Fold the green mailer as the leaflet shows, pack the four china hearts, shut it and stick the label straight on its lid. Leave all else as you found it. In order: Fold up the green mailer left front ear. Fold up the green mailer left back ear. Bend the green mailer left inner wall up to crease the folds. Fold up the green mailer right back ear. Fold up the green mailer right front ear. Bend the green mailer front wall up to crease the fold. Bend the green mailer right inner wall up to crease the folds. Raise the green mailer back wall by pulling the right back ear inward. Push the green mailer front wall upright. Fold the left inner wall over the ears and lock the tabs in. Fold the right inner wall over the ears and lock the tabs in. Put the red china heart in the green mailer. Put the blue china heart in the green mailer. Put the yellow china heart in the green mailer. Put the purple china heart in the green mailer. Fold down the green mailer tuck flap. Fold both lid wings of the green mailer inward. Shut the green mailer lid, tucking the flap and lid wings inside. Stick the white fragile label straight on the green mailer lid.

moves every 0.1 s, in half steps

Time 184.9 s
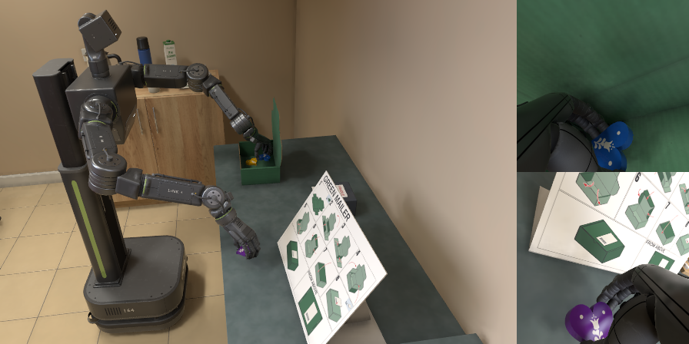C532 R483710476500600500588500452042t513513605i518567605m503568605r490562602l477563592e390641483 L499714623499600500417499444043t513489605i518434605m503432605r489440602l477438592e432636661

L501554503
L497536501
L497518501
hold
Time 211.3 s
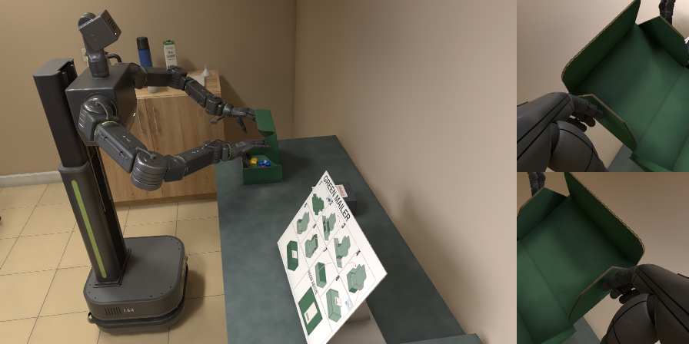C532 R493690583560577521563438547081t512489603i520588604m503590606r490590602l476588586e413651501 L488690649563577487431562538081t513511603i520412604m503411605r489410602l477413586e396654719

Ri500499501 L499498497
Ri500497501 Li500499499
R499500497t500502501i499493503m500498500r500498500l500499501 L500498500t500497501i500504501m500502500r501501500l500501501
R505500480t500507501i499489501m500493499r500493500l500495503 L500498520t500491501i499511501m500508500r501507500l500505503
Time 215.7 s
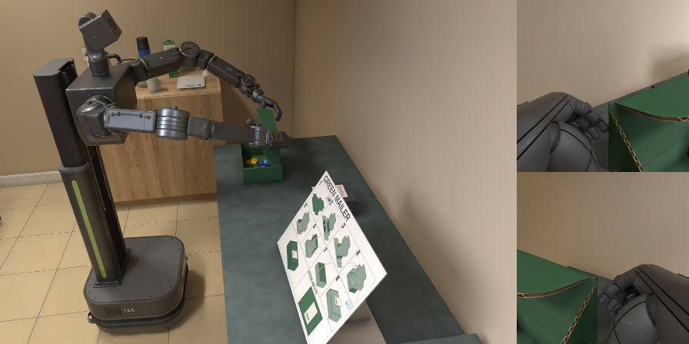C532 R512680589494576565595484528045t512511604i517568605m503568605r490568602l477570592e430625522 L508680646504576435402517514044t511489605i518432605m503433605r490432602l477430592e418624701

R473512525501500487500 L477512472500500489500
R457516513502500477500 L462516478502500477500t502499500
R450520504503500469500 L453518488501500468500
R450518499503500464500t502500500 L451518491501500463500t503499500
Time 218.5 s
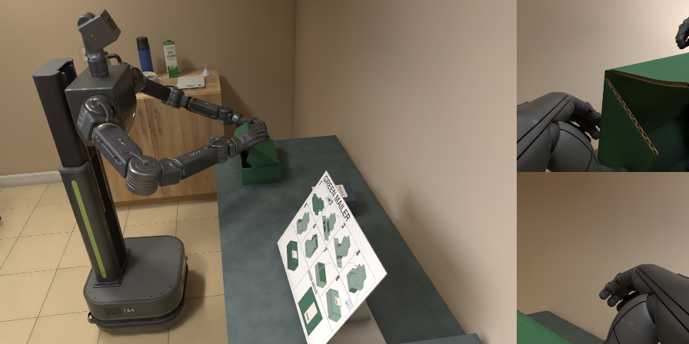C532 R492673587540565565574435519062t513501604i517576605m503576605r490576602l477577591e409654498 L494697644547563438429568515044t515488605i518430606m503432605r490432602l477430592e392676709

R462432560482528536500 Lt498501500i499506500
R467462584474520539500t499501500 Li499507500
R471490599467514538500 Lt497501500
R474510602465508539500e573400605 Li499508499
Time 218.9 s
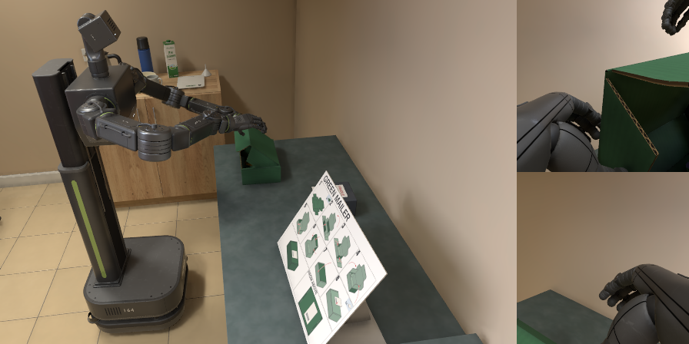C532 R487668600532580551587454517060t513503605i517575605m503576605r490576602l477577591e420631505 L494697644547563438429568515044t514488605i518431606m503432605r490432602l477430592e392676709

R472524597464506536500 Lt496502499
R472532586464504536500 Lm500501500
R472536577464504536500
R471538568466504537500 L499504502t497503500i499508499
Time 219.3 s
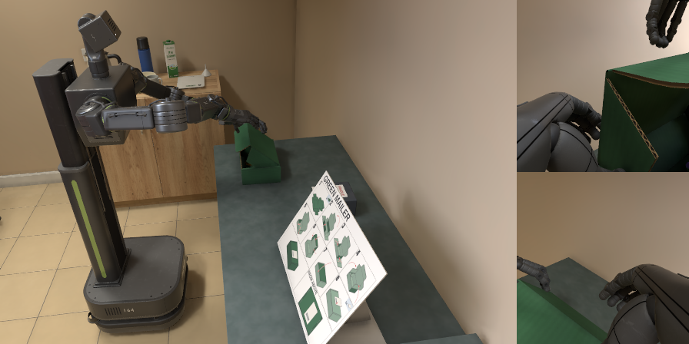C532 R482673614515593532595477521060t512503605i517575605m503576605r490576602l477577591e430619523 L494698644547563438429569515043t513488604i518432605m503432605r490432602l477430592e392676709

R476530553471504531500
R483520532482502520500e514480557
Re505486528 Lt497503501i500508500
Lt497504501
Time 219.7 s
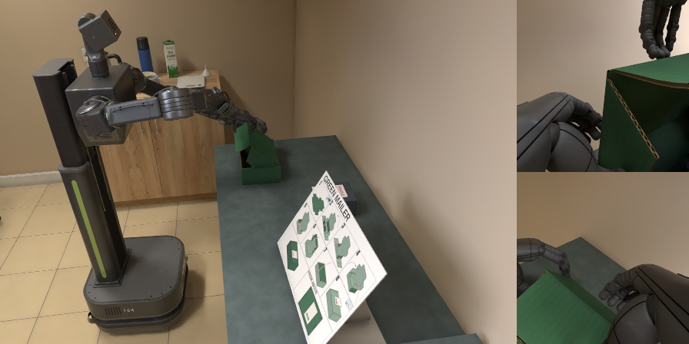C532 R479677619505597522597490522060t512503605i517575605m503576605r490576602l477577591e433614534 L494697644547563438429568515042t513488604i518432605m503433605r490432602l477430592e392676709

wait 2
Lt497505500
Li499508499
R501500498
R503500497 Lt497506499
hold
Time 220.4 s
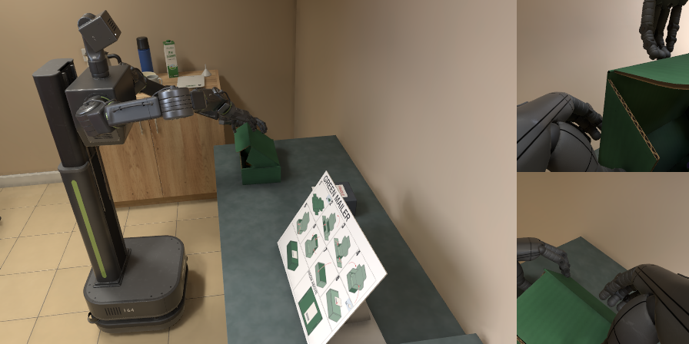C532 R480677619505597523597490522060t512503605i517575605m503576605r490576602l477577591e433614535 L494697644547563438429568515042t513488605i518432606m503433605r490432602l477430592e392676710

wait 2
Lt496506500
hold
R500504500
R506524501501500498500 Li500507499
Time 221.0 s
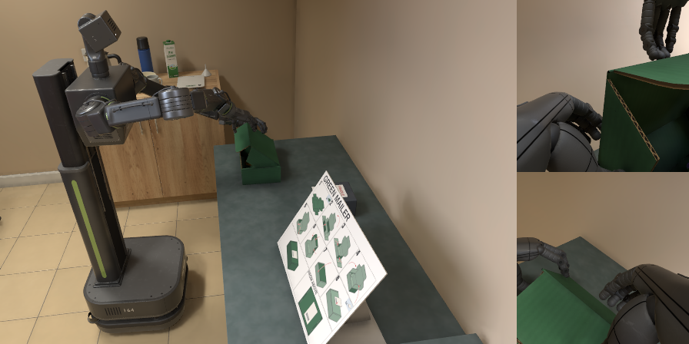C532 R480677618505597523597490522060t512503605i517575605m503576605r490576602l477577591e433614535 L494697644547563438429569515043t513488604i517433605m503433605r490432602l477430592e392676709

R513548501501500494500 Lt497507500
R513552499503500484500
R509544500504500476500
R503532499508500468500
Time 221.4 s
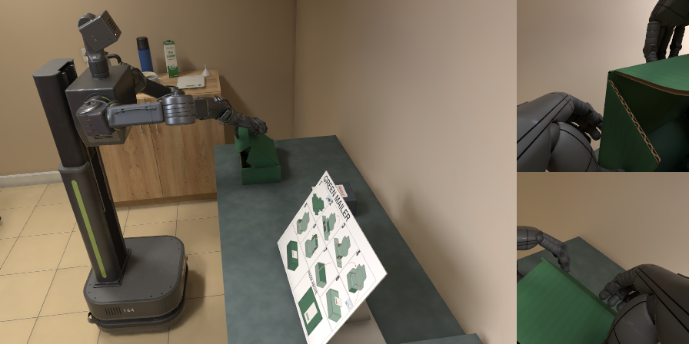C532 R482684618511597523596484521061t513502605i517575605m503576605r490576602l477577591e434620535 L494697644547563438429568515042t513488604i518433605m503433605r490432602l477430592e392676710

R500528500509500467500t500501500 Li499506499
R503530499509500465500e503556493
R504534500509500467500
R504536500507500475500 Lt496509501i500502500
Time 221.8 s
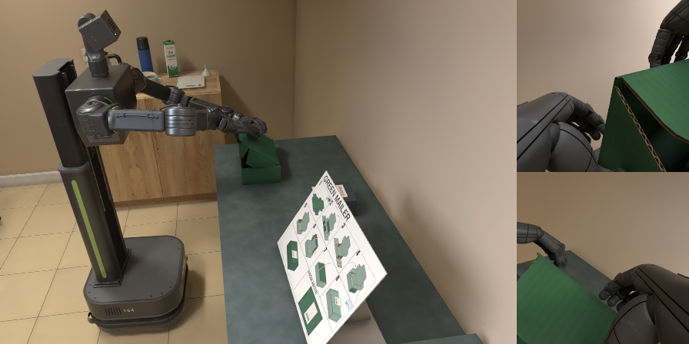C532 R484689618529592528591465520060t513502604i517575605m503576605r490576602l477577591e435629533 L494697644547563438429568515040t513488604i517436605m503433605r490432602l477430592e392676709

R504536500 Li500501500
R504530500502500496500 Li500501500
R502528501499500502500 Li500498500
R498524499498500505500t500502500 Lt496511499i500496501
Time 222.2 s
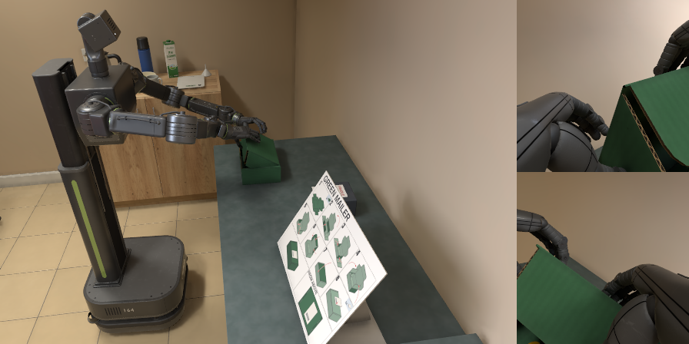C532 R484694619534589529589460520062t513502604i517576605m503576605r490576602l477577591e435634533 L494697645547563438429568515039t513487605i517437605m503433605r490432602l477430592e392676709

R496524500498500505500 Li500496501
R494524499499500508500m500499500
R492522499499500508500 Lt496512499
R483514490t500504500m500498501r500499500
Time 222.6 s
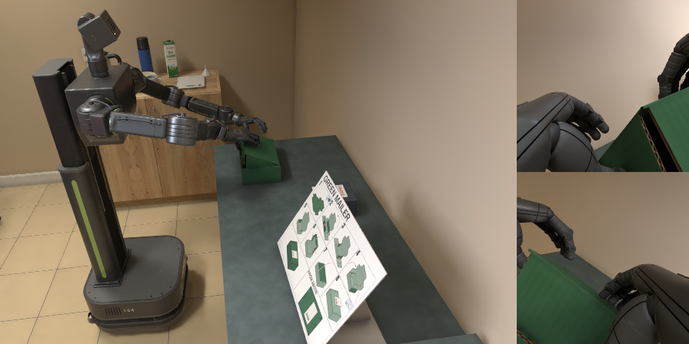C532 R483697619531591529590463520063t513501604i518576605m504577605r490577602l477577591e435636533 L494697645547563438429568515042t513487605i517433606m503433605r490432602l477430592e392676709

R473508481m500497501e496496485 Lt496513499
R465508480499500506500t499504500
R461510485498500510500t499501500m499494500 Lt495513499
R465516491497500512500t500499500
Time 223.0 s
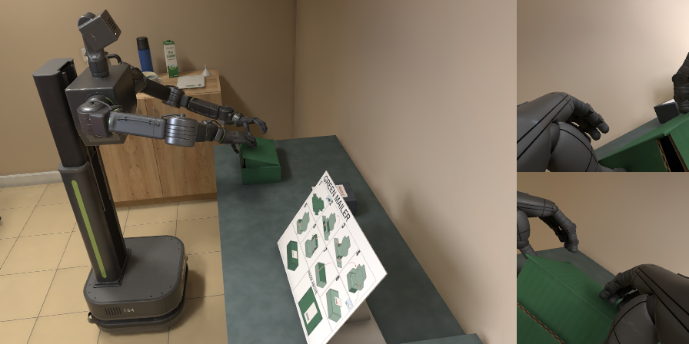C532 R479698616529591528591465520060t512505604i518576605m504579606r490577602l477577591e434635531 L494697645547563438428568515042t513488604i517433606m503433605r490432602l477430592e392676709

R469522495496500514500t500498500m500493500r499498500
R478524499497500512500m500493500 Lt495513499
R485524500498500510500m500492500 Lt495514499
R491524500r500501500
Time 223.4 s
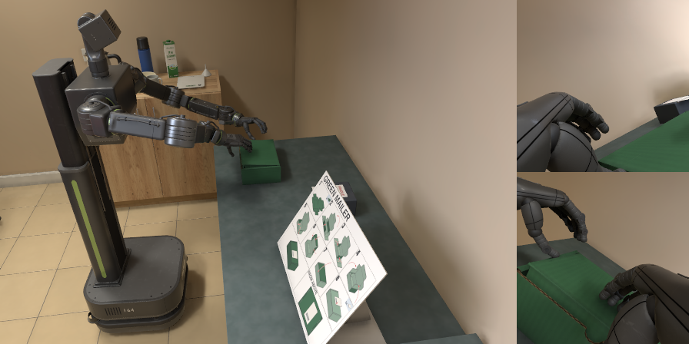C532 R475702616523594527593471521060t512503604i517575605m503576606r489575602l477577591e434636531 L494697645547563438429568515042t513488604i517433606m503433605r490432602l477430592e392676709

R496522500r501501500
R498516499
R498510499m500495499
Lt495513499
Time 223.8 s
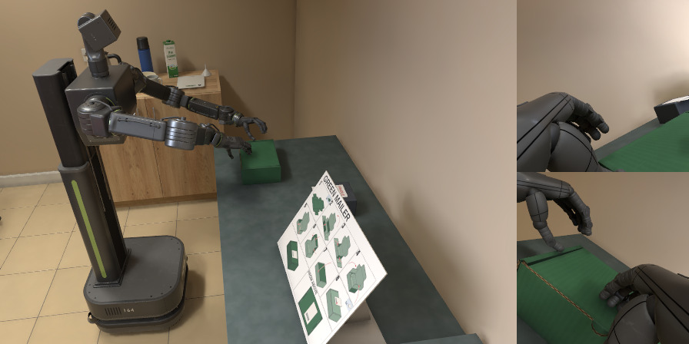C532 R474704616522594526594472521059t512503604i517575605m503575605r490576602l477577591e434638531 L494697645547563438429568515043t513488604i517433606m503433605r490432602l477430592e392676709

hold
Rm500496500 Lt495512498
hold
R498496499 L498498499t495511499
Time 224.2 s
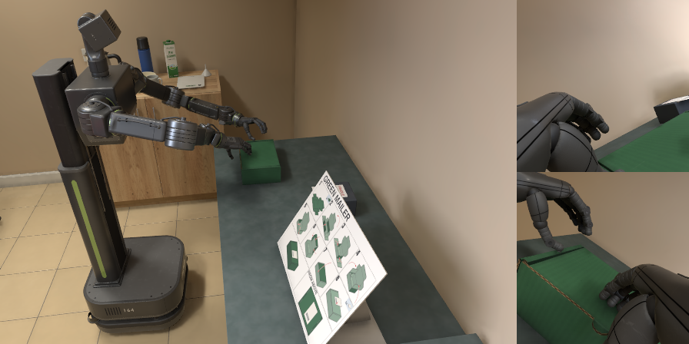C532 R474705616522594526594472521059t512503604i517575605m503575605r490576602l477577591e434638531 L494698644547563438429568515043t513489603i517433606m503433605r490432602l477430592e392676709

R498484499e502482501 L497486501t495509499
R498462499e502464496 L499464502t496508499
R498434499m500501500 L499436502t497505499
R498428499m500503500 L498428499500500500500t501498500
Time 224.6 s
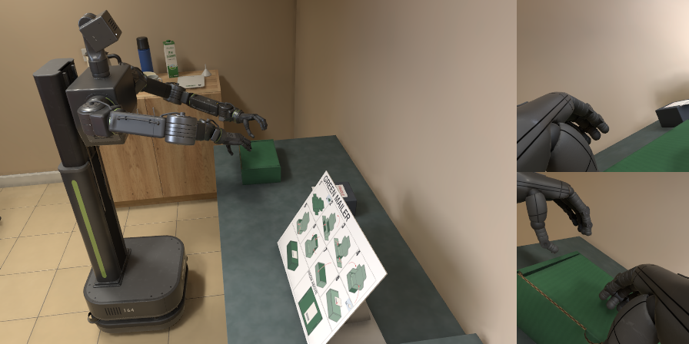C532 R474698616522594526594472521058t512503604i517575605m503572605r490576602l477577591e434634531 L494692645547563438428568515050t509496602i517433606m503433605r490432602l477430592e393672712

R498448499m500504500 L496448498t503493502
L496476498t504493502
Lt503496501
hold
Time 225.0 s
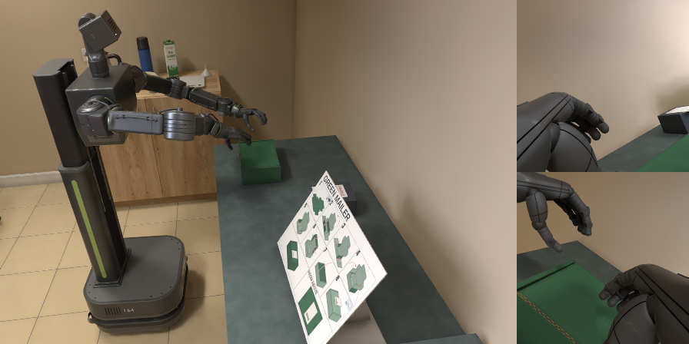C532 R474694616522594526594472521060t512503604i517575605m503575605r490576602l477577591e434630530 L494687645547563438428568515043t513489604i517433606m503433605r490432602l477430592e394667715

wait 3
R497498497
L499498497
hold
R496500498
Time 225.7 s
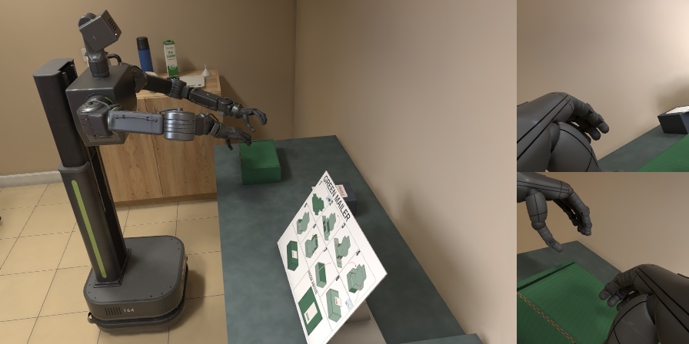C532 R474694616522594526594472521060t512503604i517575605m503576605r490576602l477577591e434630530 L494687645547563438428568515043t513489604i517433606m503433605r490432602l477430592e395667715

hold
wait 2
R498498499
R498488499e501488503 L498488499e503490497
R498472499e501472503 L498472499e503474497
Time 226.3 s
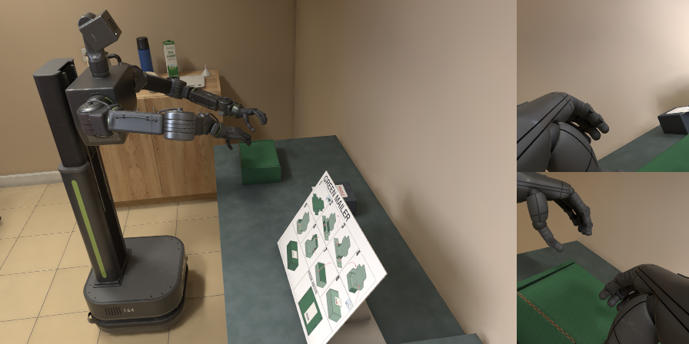C532 R474693616522594526594472521060t512503604i517575605m503576605r490576602l477577591e434629530 L494686645547563438428568515043t513489604i517433606m503433605r490432602l477430592e395666715

R498452499e501454503 L498452499e503454499
R498438499e500442500 L496438498e504440502
R498434499e500440500 L496434498e505436502
R499438497e500444500 L498438499e504440500
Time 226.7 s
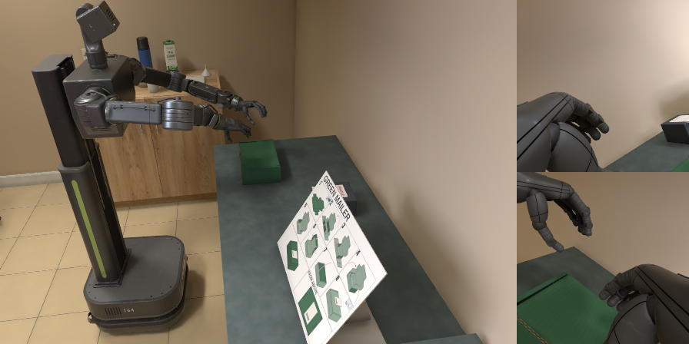C532 R474683616522594526594472521060t512503604i517575605m503576605r490576602l477577591e434621530 L494677645547563438428568515043t513489604i517433606m503433605r490432602l477430592e395658715

R497442497e500446500 L498442499e503442499
R499448497e502448501 L499448497e502450495
R496462498e501458503 L497460497e500462491
hold
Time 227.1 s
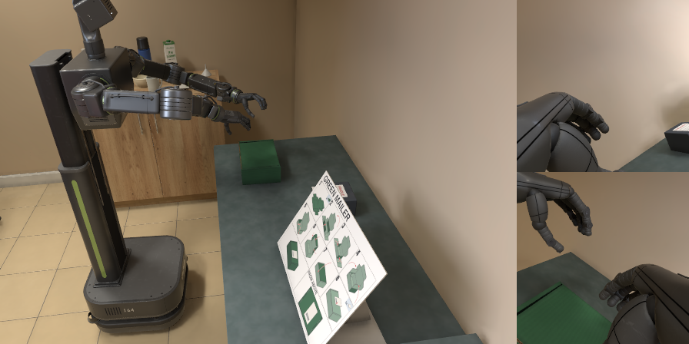C532 R474676616522594526594472521060t512503604i517575605m503576605r490576602l477577591e434612530 L494669644547563438428568515043t513489604i517433606m503433605r490432602l477430592e395649715

L498492499
hold
hold
hold
hold
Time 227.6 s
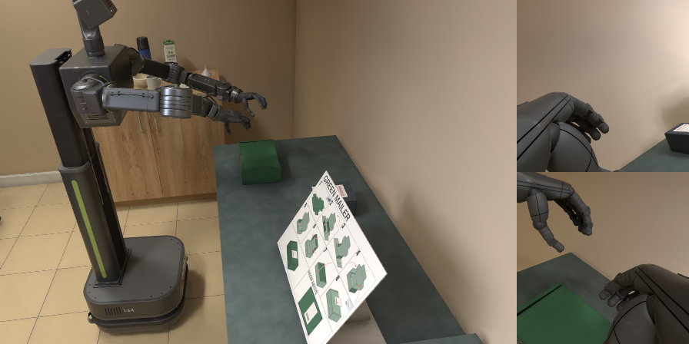C532 R474675616522594526594472521060t512503604i517575605m503576605r490576602l477577591e434611530 L494669645547563438428568515043t513489604i517433606m503433605r490432602l477430592e395648714

hold
B506500496
B516501487
B529502476
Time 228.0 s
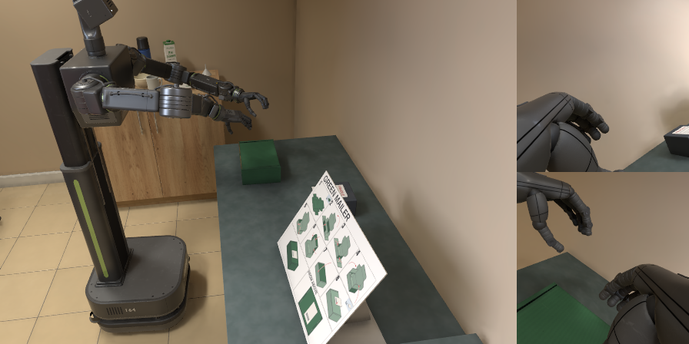C532 R476675614523594526594472520060t512503604i517575605m503576605r490576602l477577591e435611529 L496668643546563437429568516043t513489604i517433606m503433605r490432602l477430592e399648714

B539502468
B547502463
B549502461
B548502462
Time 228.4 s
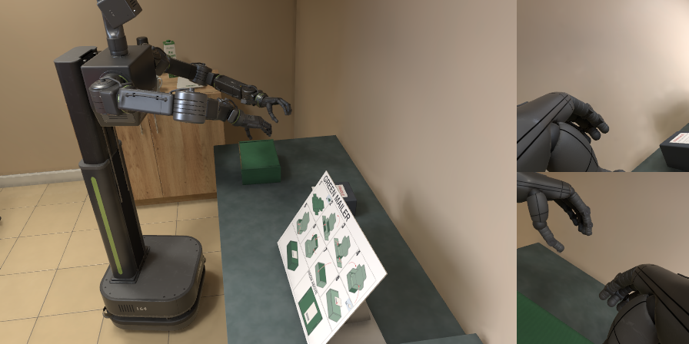C532 R498676600525594523596473509060t512503604i517575605m503576605r490576602l477577591e445611521 L521669626538563433431568524043t513489604i517433606m503433605r490432602l477430592e427648709

B542502466
B533501473
B521501482
R494496499
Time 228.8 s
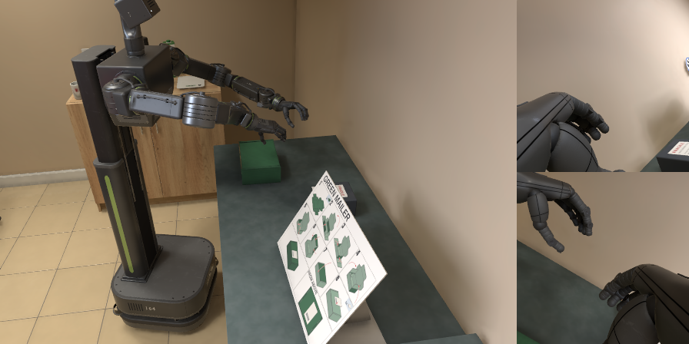C532 R509676590526594522596473502060t512503604i517575605m503576605r490576602l477577591e452611514 L534669614534563430432568529043t513489604i517433606m503433605r490432602l477430592e449648703

hold
hold
hold
hold
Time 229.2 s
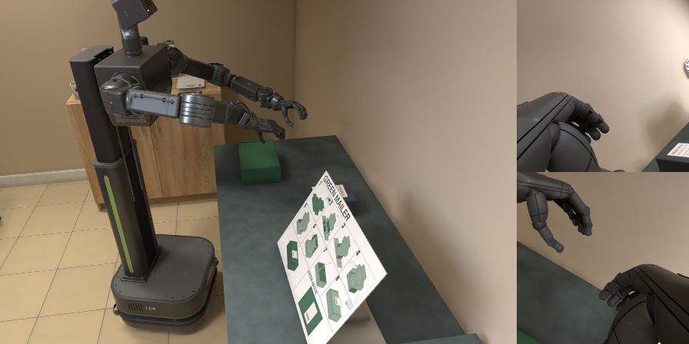C532 R508675591527594522596472502060t512503604i517575605m503576605r490576602l477577591e452611514 L533668615534563430433568529043t513489604i517433606m503433605r490432602l477430592e449648703

hold
hold
hold
hold
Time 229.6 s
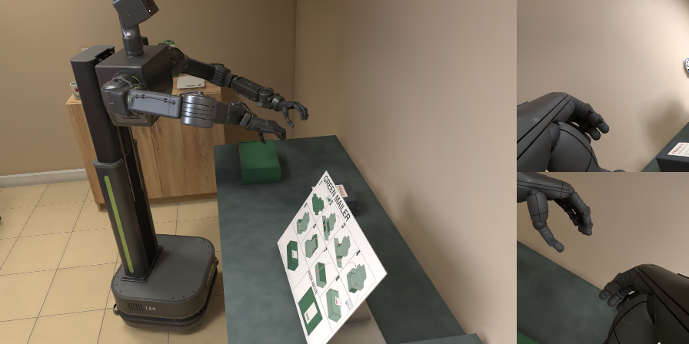C532 R508675590527594522596472502060t512503604i517575605m503576605r490576602l477577591e452611514 L533669615534563430433568529043t513489604i517433606m503433605r490432602l477430592e449648703

hold
hold
R513494457497502488500t500504500i500497500m500497500r500497500l500495501
R524492417492504474500t500510500i500491500m500491500r500491500l500489501
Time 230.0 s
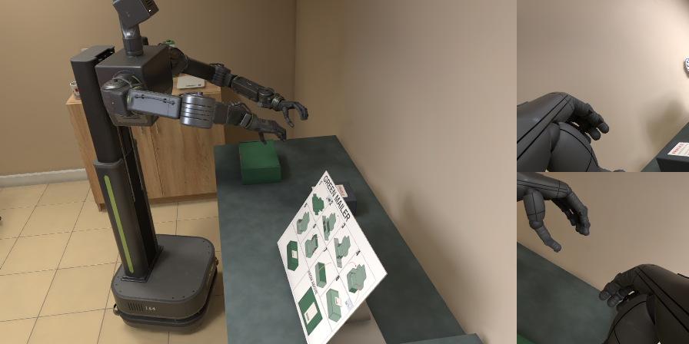C532 R510675588529593521595470502056t512505604i517573605m503574605r490574602l477574592e452611513 L534669615534563430432568528043t513489604i517433606m503433605r490432602l477430592e449648703

R536498382490506465500t500513500i500488500m500488500r500488500l500487500e458518433
R538512372489506462500t500511500i500489500m500489500r500488500l500495500
R538528372489506462500t501506500i500497500m500499500r500495500l500498500
R539540375488506464500t500499500i500499500m500499500l500498500
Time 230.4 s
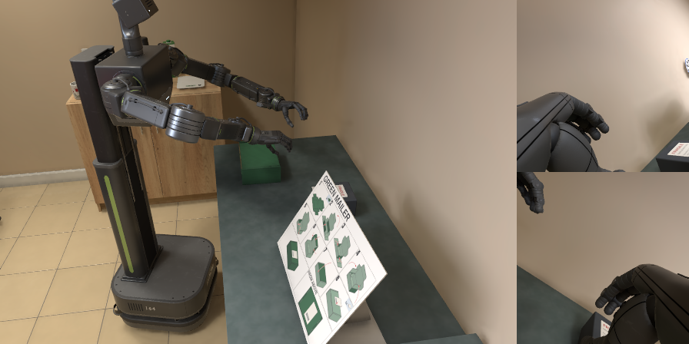C532 R517677567549586514587451502034t513517604i517563605m503564605r490563602l477565592e444615502 L533669615534563430433568529043t513489604i517433606m503433605r490432602l477430592e449648703

R537554379488506464500t500499500i500499500r500499500e458562461
R536562382488506464500t501510498i500493499m500495499e464564473
R534572386489506466500t500502500i500498500m500498500e470566484
R532572396490504469500t500506499i500497499m500498500e479570497
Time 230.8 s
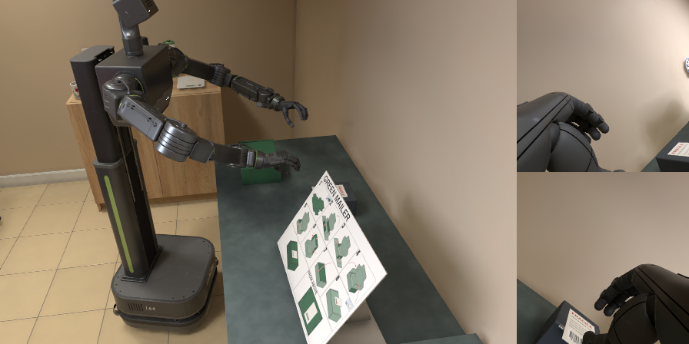C532 R524687548565576506576435503027t513521604i517559605m503561605r490562602l477563592e437626497 L533669615534563430432568529043t513489604i517433606m503433605r490432602l477430592e449648703

R522554427493504477500t499497501i500502501
hold
R500508489
hold
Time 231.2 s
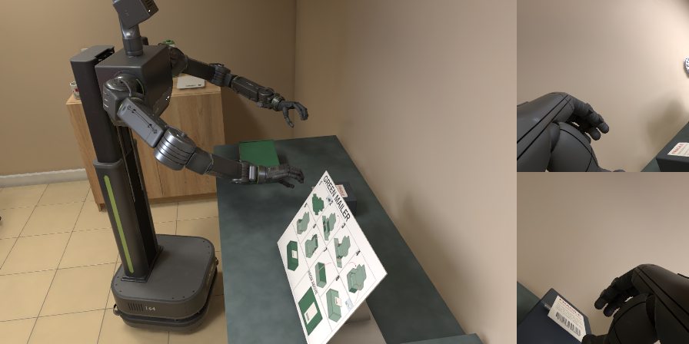C532 R526692541571571504571429504029t512519605i517561606m503561605r490562602l477563592e435632497 L534669615534563430433568529043t513489604i517433606m503433605r490432602l477430592e449648703

Rt500499500
hold
Ri500500499
R500498500
hold
R500496500
R499496502
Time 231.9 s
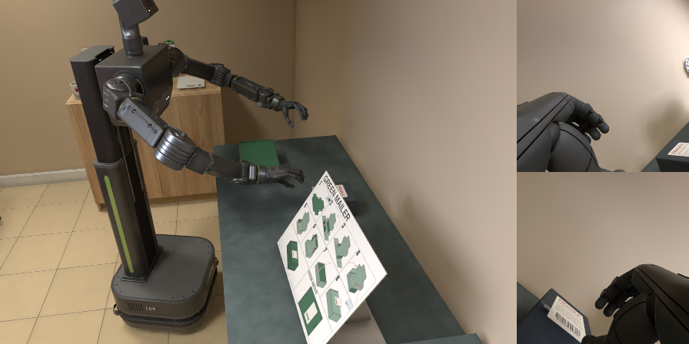C532 R526692541571571504571429504030t512518605i517561605m503561605r490562602l477563592e435632497 L533669615534563430433568529043t513489604i517433606m503433605r490432602l477430592e449648703

hold
hold
hold
R509524500500498485500
R521548498501498468500
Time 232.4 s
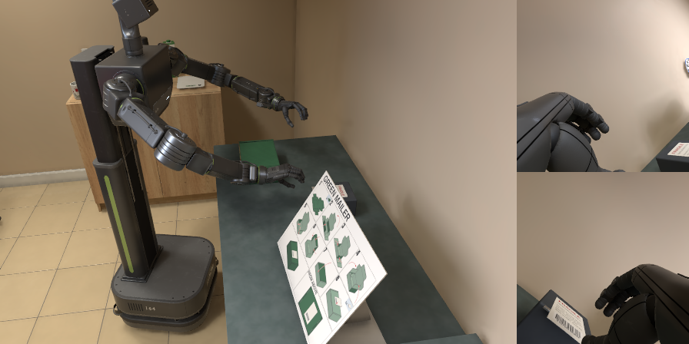C532 R527693541573568504568427504030t512518605i517561605m503561605r490562602l477563592e435633497 L533668615534563430433568529043t513489604i517433606m503433605r490432602l477430592e449648703

R533564500503498455500
R542562504503498455500
R550546505502498466500
R556530508e535550588
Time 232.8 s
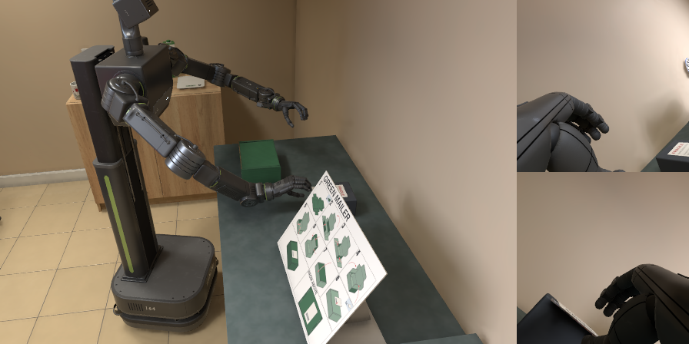C532 R535703541586550506550413504030t512518605i517561605m503561605r490562602l477563592e439648509 L534669615534563430432568529043t513489604i517433606m503433605r490432602l477430592e449648703

R554514507
R550504505
R534500502
hold
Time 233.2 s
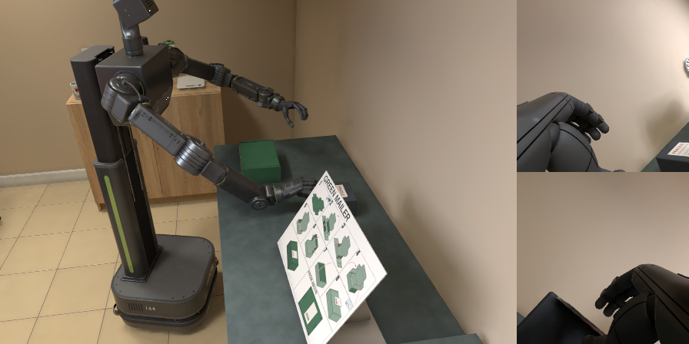C532 R543704542587548506548413504030t512518605i517561605m503561605r490562602l477563592e443651519 L534669615534563430432568529043t513489604i517433606m503433605r490432602l477430592e449648703

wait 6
R496498498
hold
hold
Rt500505500i500496500m500496500r500495500l500495500
hold
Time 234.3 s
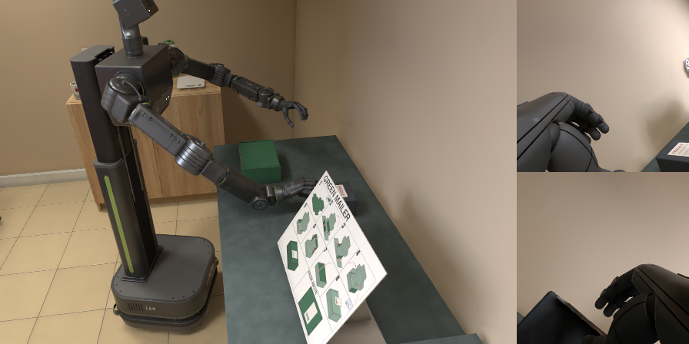C532 R543704542587549506548413504028t512519605i517560605m503560605r490560602l477561592e443652520 L534669615534563430433568529043t513489604i517433606m503433605r490432602l477430592e449648703

Rt500505500m500496500r500495500l500495500
Rt500505500i500496500m500496500r500495500l500495500
Rt500504500m500496500r500495500l500495500
Rt500504500i500496500m500496500r500495500l500495500
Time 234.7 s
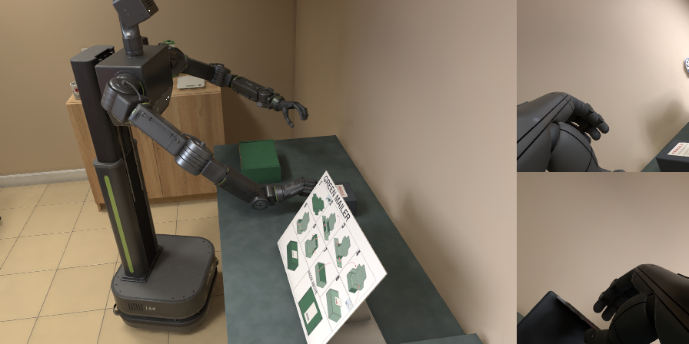C532 R543704541587549506548413504018t512525605i517555605m503555605r490554602l477555592e443652520 L534669615534563430433568529043t513489604i517433606m503433605r490432602l477430592e449648703

Rt500504500i500496500m500496500r500495500l500495500
Rt500505500i500496500m500496500r500495500l500495500
Rt500505500i500496500m500496500r500495500l500494500
Rt500505500i500496500m500496500r500495500l500494500
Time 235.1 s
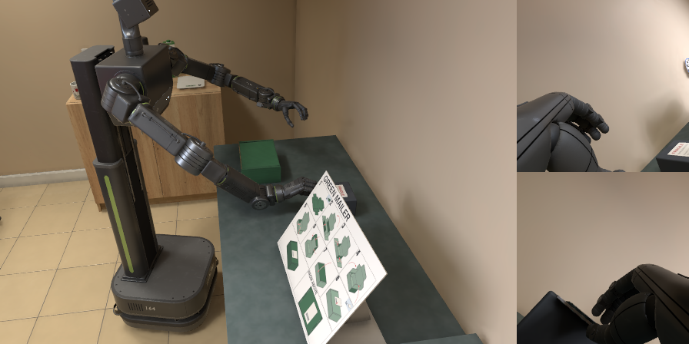C532 R543704541587549506548413504007t513530605i517550605m503549605r490547602l477548592e443652520 L534669615534563430433568529043t513489604i517433606m503433605r490432602l477430592e449648703

Rt500505500i500496500m500496500r500495500
Rt500505500i500496500m500495500
Rt500502500i500496500m500495500r500499500
Rt500500499i500495500m500501500
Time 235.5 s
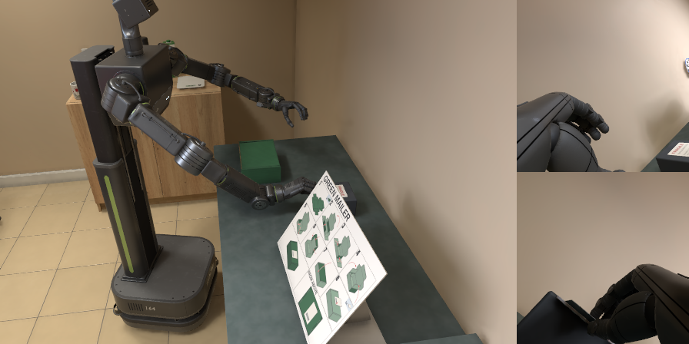C532 R543704541587548506548413504000t512533605i517546605m503545606r490544603l477544592e443652520 L533669615534563430433568529043t513489604i517433606m503433605r490432602l477430592e449648703

Rt500506498i500499499m500499499r500498499l500498500
Rt501512496i500498498m500498498
Rt501516495i500496498m500496499
Ri500494498m500496498r500498499
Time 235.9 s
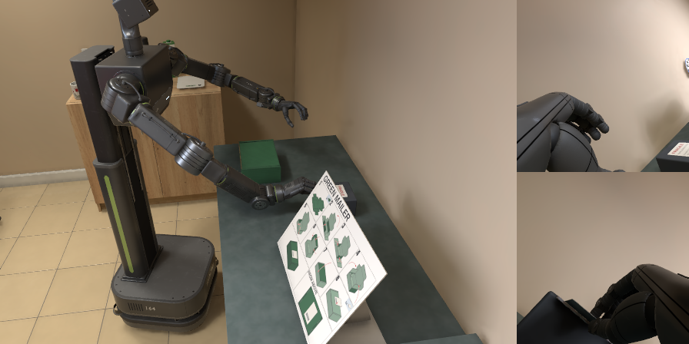C532 R543704541587548506548413504000t512535605i518546605m503546605r489544603l477542592e443652520 L533669615534563430433568529043t513489604i517433606m503433605r490432602l477430592e449648703

Rt501513496r501497499
Rm501495498r501496498
hold
Ri499494497
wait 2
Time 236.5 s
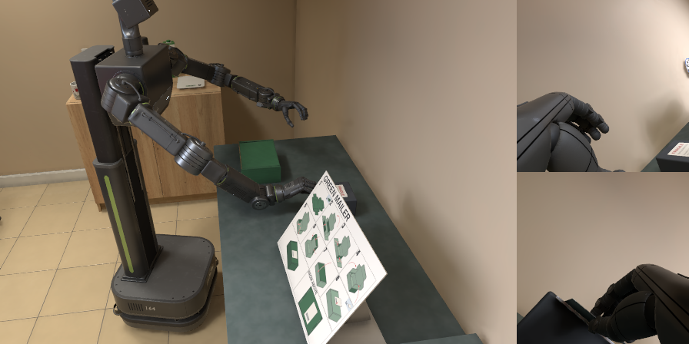C532 R543704541587548506548412504000t513536605i518545605m504546606r490544602l477542592e443652520 L533669615534563430433568529043t513489604i517433606m503433605r490432602l477430592e449648703

R497500501e495508502
Re486520498
Re476532496
Re469540495
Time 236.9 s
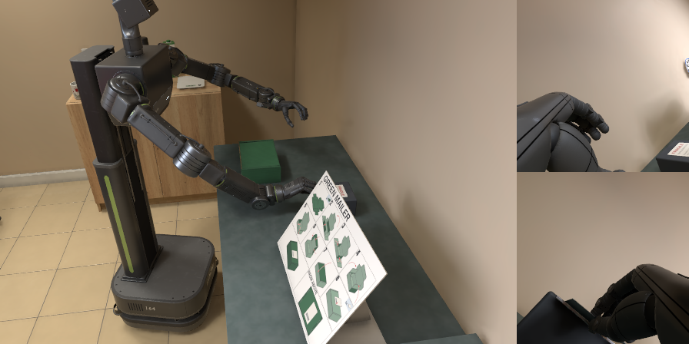C532 R543704542587548506548412504000t512536605i518545605m504546606r490544602l477542592e442654519 L533669615534563430433568529043t513489604i517433606m503433605r490432602l477430592e449648703

Re467542500
Re467542505
Re467542509
Re470542513
